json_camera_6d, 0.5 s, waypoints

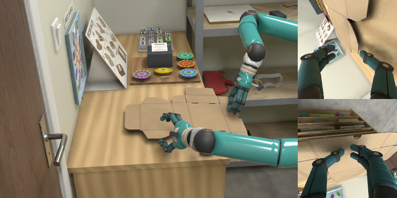R 322 36 1528, -36 91 18, 15 25 -96, 14, tips 0 -16 146, 12 15 146, -12 15 146. L 52 107 1335, -48 -6 88, -19 98 -3, 60, tips 0 40 145, 12 -38 146, -12 -38 146. Base. Camera 801, -4 -88 -48
{"right": {"position": [0.322, 0.036, 1.528], "rotation": [0.920, 0.322, 0.225, 0.146, 0.250, -0.957], "gripper": 0.014, "thumb": [0.000, -0.016, 0.146], "index": [0.012, 0.015, 0.146], "middle": [-0.012, 0.015, 0.146]}, "left": {"position": [0.052, 0.107, 1.335], "rotation": [0.860, 0.176, 0.479, -0.186, 0.982, -0.029], "gripper": 0.060, "thumb": [0.000, 0.040, 0.145], "index": [0.012, -0.038, 0.146], "middle": [-0.012, -0.038, 0.146]}, "base": [0.000, 0.000, 0.000]}

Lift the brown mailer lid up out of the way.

{"right": {"position": [0.324, 0.048, 1.533], "rotation": [0.920, 0.320, 0.225, 0.147, 0.248, -0.957], "gripper": 0.014, "thumb": [0.000, -0.016, 0.146], "index": [0.012, 0.016, 0.147], "middle": [-0.012, 0.015, 0.146]}, "left": {"position": [0.049, 0.088, 1.378], "rotation": [0.857, 0.178, 0.484, -0.192, 0.981, -0.022], "gripper": 0.061, "thumb": [0.000, 0.039, 0.145], "index": [0.012, -0.038, 0.146], "middle": [-0.012, -0.038, 0.146]}, "base": [0.000, 0.000, 0.000]}
